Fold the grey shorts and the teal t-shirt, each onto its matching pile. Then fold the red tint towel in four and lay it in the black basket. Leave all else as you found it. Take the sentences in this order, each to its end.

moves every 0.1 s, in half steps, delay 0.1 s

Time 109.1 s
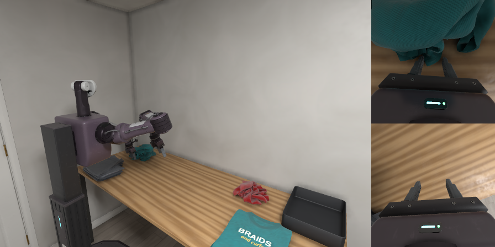C514 R460630558530594518551500414065e469555480 L374691675517597517571500429047e308581633

L498498499
hold
L498498499
L498500499
L498502499
hold
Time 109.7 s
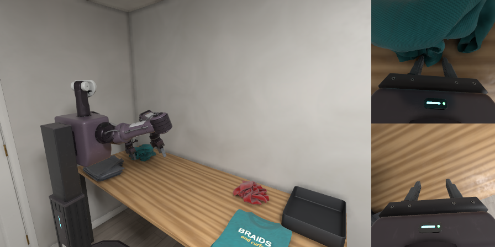C514 R460630558530594518551500414065e469555480 L374691675517597517571500429047e308581633

L496500498
L496502498
hold
hold
L499500497
L499502497
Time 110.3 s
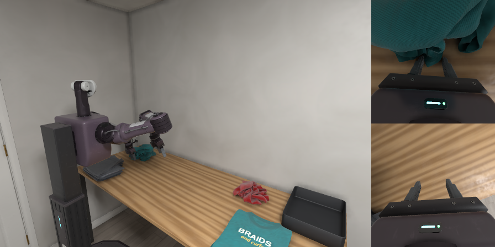C514 R460630558530594518551500414065e469555480 L374692675517597517571500429047e308582633

L498502499500500500492
hold
hold
hold
hold
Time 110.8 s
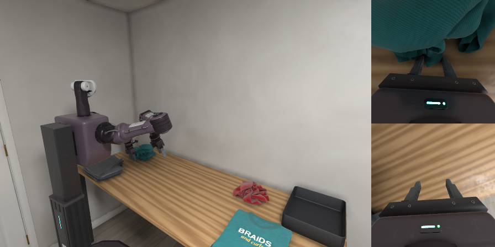C514 R460630558530594518551500414065e469555480 L374693675517597517571500429042e308582633

hold
L498500499501500498491
hold
L498502499500500500500
hold
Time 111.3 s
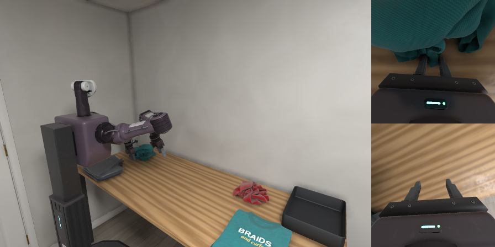C514 R460630558530594518551500414065e469555480 L374693675517597517571500429030e308582633

L498502499500500500492
hold
L496504498500500500490
hold
hold
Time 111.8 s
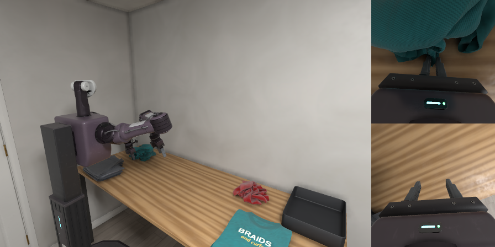C514 R460630558530594518551500414065e469555480 L374693675517597517571500429013e308582633

hold
L496502498500500500494
L496502498500500500494
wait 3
L497504501
hold
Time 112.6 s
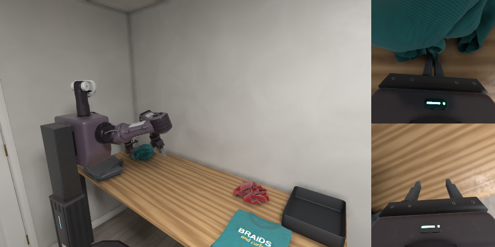C514 R460630558530594518551500414065e469555480 L374693675517597517571500429005e308582633

hold
L497502501
hold
hold
hold
hold
hold
hold
hold
hold
L498504499
hold
L497502501
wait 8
L498504499
hold
L498502499
hold
hold
hold
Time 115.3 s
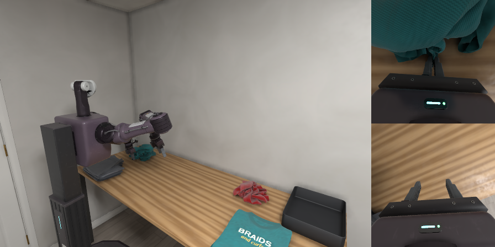C514 R460630558530594518551500414065e469555480 L374693675517597517571500429005e308582633

hold
hold
hold
hold
hold
L497504501
hold
L497502501
hold
hold
hold
hold
hold
hold
hold
L498504499
hold
L498502499
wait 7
L497500501
L497498501
L498494499
L498492499
L498490499
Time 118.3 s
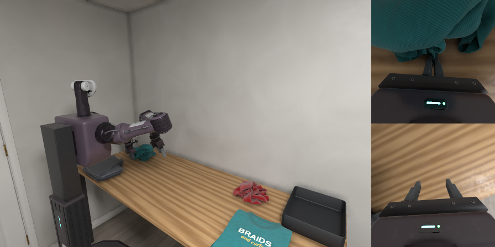C514 R460630558530594518551500414065e469555480 L374692675517597517571500429005e308582633

L497486496
L499486497
L498490499
hold
hold
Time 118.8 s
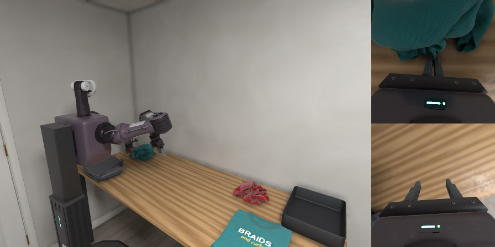C514 R460630558530594518551500414065e469555480 L374690675517597517571500429005e307580633

hold
L501490498
L505480498501500498500
L513470497502500496500
L515464496504500496500
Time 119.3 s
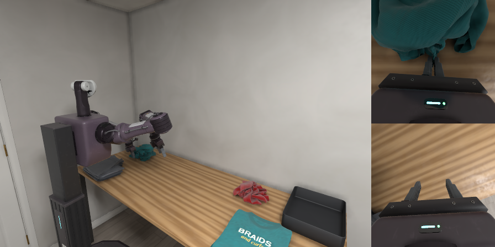C514 R460630558530594518551500414065e469555480 L375687675518597518571500429005e306579633

L517460497504500496500
L517460497504500496500
L517458497504500496500
L517458497504500496500
L517456497
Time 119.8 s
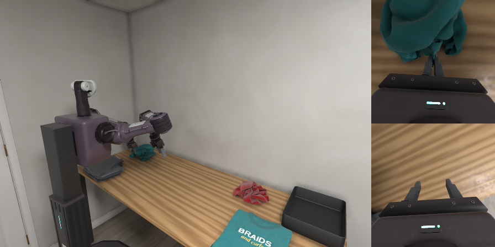C514 R460630558530594518551500414065e469555480 L380676675522595522571500429005e304574633

L519454494502500496500
L520452492505500494500
L518450491505500494500
L521448490505500494500
L523446489508500493500e502474496
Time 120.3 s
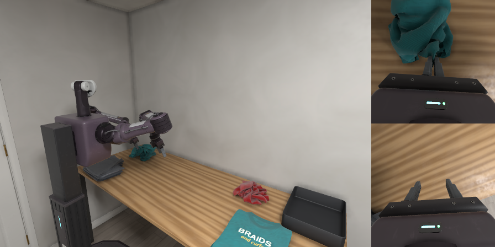C514 R460630558530594518551500414065e469555480 L386663673526593526571500429005e303569633

L524442487508500493500
L525440486506500492500
L525440486505500494500
L525438486505500494500
L526436484506500492500
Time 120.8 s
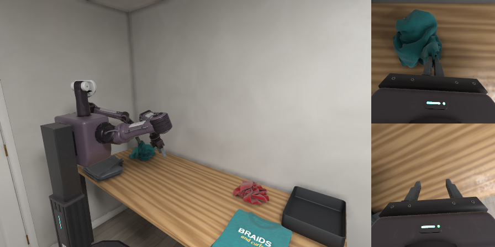C514 R460630558530594518551500414065e469555480 L393647670532589532571500429005e302562631

L526434484508500493500
L526434484508500493500
L524434483505500494500
L525432481505502494500e509470491
L522432482508500493500e510468489
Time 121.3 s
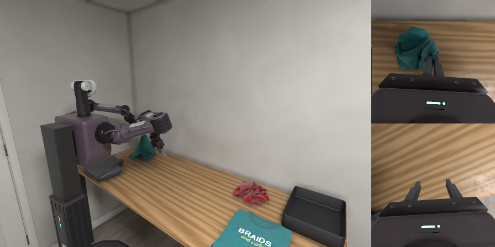C514 R460630558530594518551500414065e469555480 L401631667537585537571500429005e302555630

L521430481508500493500
L521430481506500492500
L520428483507500490500
L521426481510500489500
L519424480509500491500
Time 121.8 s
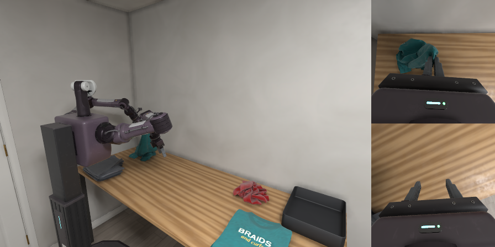C514 R460630558530594518551500414065e469555480 L408609661544578544571500429005e303547627

L517422479509500491500
L517420479509500491500
L517420479509500491500e509468482
L519420480509500491500e510466480
L517420479509500491500
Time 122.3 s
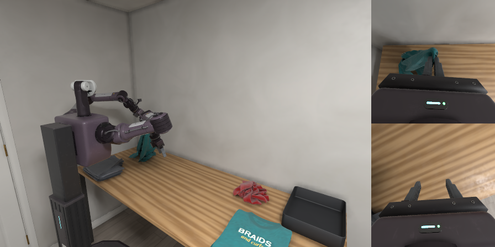C514 R460630558530594518551500414065e469555480 L414588656550570550571500429005e305539623

L517418479510500489500
L517418479510500489500
L515420479509500491500
L514422480509500491500
L513436484506500492500
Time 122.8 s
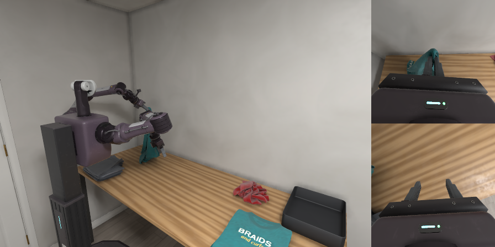C514 R460630558530594518551500414065e469555480 L419568651555562555571500429005e307532618

L508454488505500494500
L503476495
hold
hold
hold
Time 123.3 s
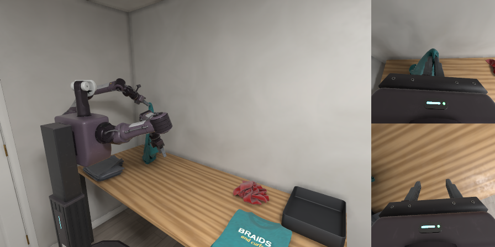C514 R460630558530594518551500414065e469555481 L422557649558557558571500429005e309529615

hold
hold
hold
L496498498
hold
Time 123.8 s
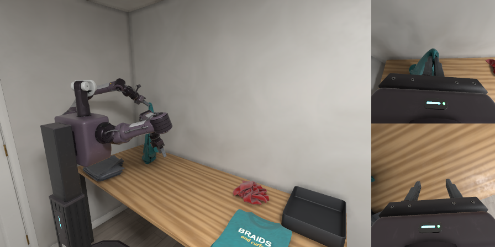C514 R460630558530594518551500414065e469555480 L422558649558557558571500429005e309529615

hold
hold
L496496498
R496490498e500490504 L496490498e502488496
R496478498e500478504 L495478497e502476496
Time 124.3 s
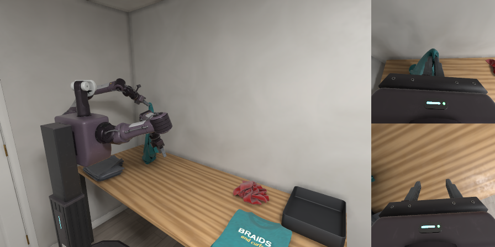C514 R460630558530594518551500414065e469555481 L422557649558558558571500429005e309529615

R496466498e500464504 L495466497e502468501
R496456498e501456503 L494456499e504462500
R498446499e499454502 L496446500e505458498
R498448499e499454502 L496448498e505458498
R496456498e500456504 L496454498e504460500
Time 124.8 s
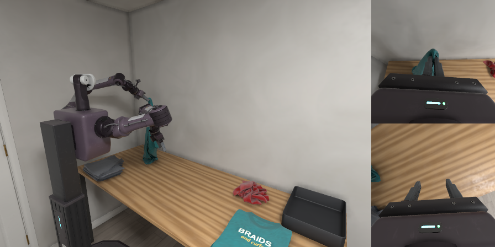C514 R460618558530594518551500414065e469546480 L422546649558557558571500429005e309519614

R496460498e500456504 L496458498e504462502
R496460498e500456504 L496458498e504462502
R496458498e500456504 L496458498e504460502
R496456498e500456504 L496456498e502460501
R496458498e500456504 L496458498e502462501
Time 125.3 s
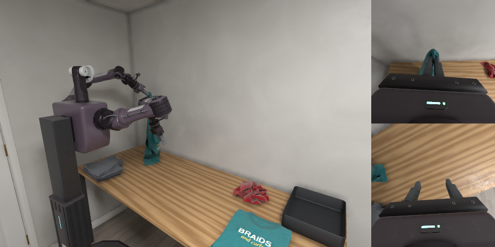C514 R460607558530594518551500414065e469534480 L422534649558558558571500429005e309507614

R496462498e500458504 L494460499e504462502
R496460498e500458504 L494460499e504462502
R496458498e500458504 L496458500e504462502
R498460499e500458504 L496460498e504462502
R496468498e502458505 L496468498e503464504
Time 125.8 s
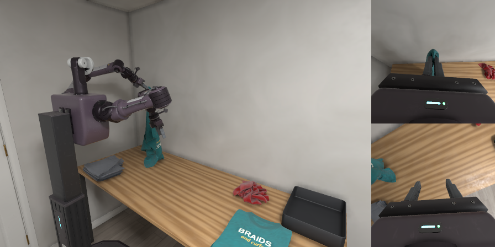C514 R460596558530594518551500414065e469523480 L422523649558558558571500429005e309496614

R496480498e501468507 L496480498e503476504
hold
hold
hold
hold
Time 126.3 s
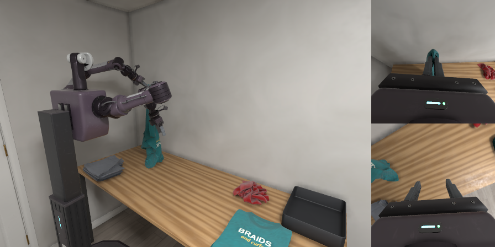C514 R460593558529594518551500414065e469517480 L422520649558558558571500429005e309490614

L495496497
hold
hold
hold
hold
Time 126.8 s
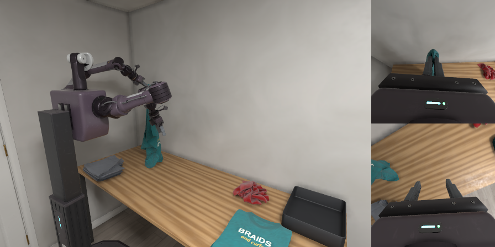C514 R460593558530594518551500414065e469517480 L422520649558557558571500429005e308490614

hold
hold
hold
hold
hold
